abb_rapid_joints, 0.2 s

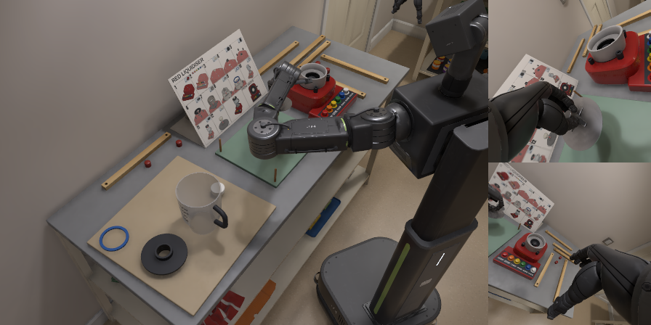R joints 146 52 -110 114 106 -71 41, 449 -153 1286, 0 0 -100, 94 35 0, 81, tips 13 -10 103, 18 89 104, 3 90 105, -11 90 102, -24 88 86. L joints 72 73 -72 119 62 -63 41, 507 282 1028, 0 0 -100, -99 16 0, 8, tips 13 -30 103, 19 -49 104, 5 -52 105, -9 -36 47, -19 -35 42. Torso joints 764. Base. Camera -595 872 2051, 62 -25 -74, -39 -92 -1
T_ROB_R: MoveAbsJ [145.8,51.6,-109.9,113.8,106.5,-71.4,41.3], vmax, fine, tool0;
T_ROB_R: g_MoveTo 80.6;
T_ROB_R: Set_thumb [12.5,-10.4,103.3];
T_ROB_R: Set_index [17.7,89.1,104.2];
T_ROB_R: Set_middle [3.3,89.7,105.3];
T_ROB_R: Set_ring [-10.6,90.0,102.2];
T_ROB_R: Set_little [-23.7,87.9,85.7];
T_ROB_L: MoveAbsJ [71.7,72.7,-72.4,118.7,62.2,-63.2,40.8], vmax, fine, tool0;
T_ROB_L: g_MoveTo 8.1;
T_ROB_L: Set_thumb [13.1,-29.6,103.5];
T_ROB_L: Set_index [19.4,-48.5,104.1];
T_ROB_L: Set_middle [4.7,-52.1,104.8];
T_ROB_L: Set_ring [-8.9,-35.7,46.8];
T_ROB_L: Set_little [-18.5,-35.1,42.4];
Set_torso [764.0];
Set_base [0.0,0.0,0.0];

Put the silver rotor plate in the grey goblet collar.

T_ROB_R: MoveAbsJ [145.8,51.6,-109.9,113.9,106.6,-71.4,41.3], vmax, fine, tool0;
T_ROB_R: Set_thumb [12.5,-10.3,103.3];
T_ROB_R: Set_index [17.8,89.0,104.3];
T_ROB_R: Set_ring [-10.6,89.9,102.2];
T_ROB_L: MoveAbsJ [75.8,59.1,-72.8,112.7,58.9,-70.7,46.0], vmax, fine, tool0;
T_ROB_L: g_MoveTo 0.0;
T_ROB_L: Set_thumb [13.1,-38.4,100.5];
T_ROB_L: Set_index [18.8,-46.5,103.5];
T_ROB_L: Set_middle [5.0,-46.0,102.3];
T_ROB_L: Set_ring [-8.6,-35.5,47.1];
T_ROB_L: Set_little [-18.2,-35.1,42.3];
